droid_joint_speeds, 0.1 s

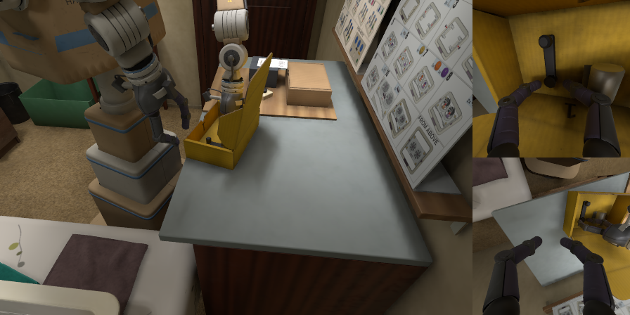R joints 108 41 -105 108 -65 10 66, 414 -206 182, 12 27 -95, -8 96 26, 29, tips 0 -23 146, 0 23 147. L joints 87 -6 -115 63 -50 7 79, 436 -20 27, 8 -27 -96, -8 96 -27, 35, tips 0 27 146, 0 -24 147. Torso joints 518. Base. Camera 727 -579 535, -32 67 -67, 90 44 1

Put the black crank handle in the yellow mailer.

[0.00, 0.01, 0.00, 0.01, 0.00, 0.00, 0.00, 0.76, 0.000, 0.000, 0.000, 0.000, 0.000, 0.000, 0.39, 0.42, 0.39, 0.79, -0.30, -0.06, 0.24, 0.35, 0.000, 0.034, -0.007, 0.000, -0.055, 0.000, 0.000, 0.000, 0.000, 0.00]
